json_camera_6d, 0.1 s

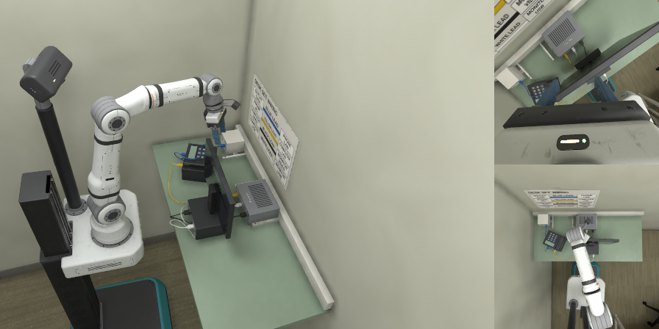R -106 -115 1568, 11 77 63, -22 64 -74, 70. Base. Camera 1458, 10 -71 -70
{"arm": {"position": [-0.106, -0.115, 1.568], "rotation": [0.970, 0.054, -0.239, -0.217, 0.637, -0.739], "gripper": 0.070}, "base": [0.000, 0.000, 0.000]}

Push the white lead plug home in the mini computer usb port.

{"arm": {"position": [-0.140, -0.124, 1.564], "rotation": [0.925, 0.047, -0.376, -0.325, 0.610, -0.723], "gripper": 0.070}, "base": [0.000, 0.000, 0.000]}
